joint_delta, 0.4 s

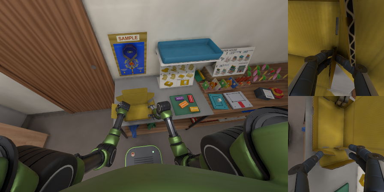R joints -10 -12 113 11 -105 -6, 443 -105 916, 54 34 -77, 79 14 60, 65, tips 0 -42 146, 12 40 147, -12 40 147. L joints -16 3 81 -34 -79 -62, 530 147 810, 31 -17 -94, 2 99 -17, 0, tips 0 3 142, 12 -10 147, -12 -10 146. Torso joints 733. Base. Head -6 57. Camera 100 -8 1725, 54 -5 -84, -10 -99 0

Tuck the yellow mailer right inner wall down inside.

R625473496594505558501t500500500i500500500m500500500 L500505487501499498500t500481491i500531479m500526487 B500500500 E501500
